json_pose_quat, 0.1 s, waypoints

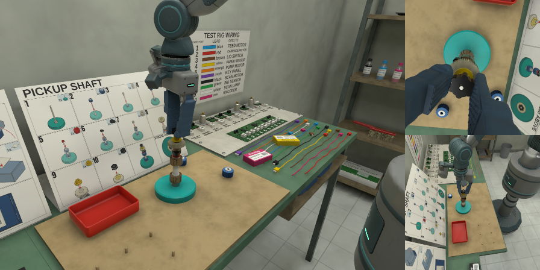R 633 128 982, 1 0 -100, 92 -39 1, 24. Base. Camera 283 630 1248, 43 -80 -41, -87 -50 6
{"arm": {"position": [0.633, 0.128, 0.982], "rotation": [0.002, 0.834, 0.552, 0.003], "gripper": 0.024}, "base": [0.000, 0.000, 0.000]}

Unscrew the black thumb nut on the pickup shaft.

{"arm": {"position": [0.633, 0.135, 0.981], "rotation": [0.002, 0.641, 0.767, 0.003], "gripper": 0.018}, "base": [0.001, 0.001, 0.000]}
